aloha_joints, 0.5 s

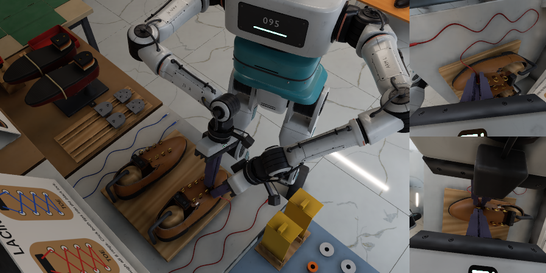R joints 91 12 -100 92 68 -78 9, 527 -6 96, 37 -2 -93, 89 -27 36, 2. L joints 100 30 -120 89 118 -33 111, 542 29 85, 17 -54 -82, 90 -26 36, 12. Torso joints 359. Base. Camera 967 264 1071, -48 -30 -82, -47 88 -4
[1.747, 0.521, -2.102, 1.559, 2.064, -0.580, 1.932, 0.10, 1.586, 0.216, -1.738, 1.605, 1.195, -1.369, 0.159, 0.02, 0.359, 0.000, 0.000, 0.000]

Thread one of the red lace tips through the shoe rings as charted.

[1.630, 0.602, -1.956, 1.512, 2.188, -0.658, 1.710, 0.10, 1.612, 0.171, -1.741, 1.568, 1.241, -1.456, 0.160, 0.00, 0.359, 0.000, 0.000, 0.000]
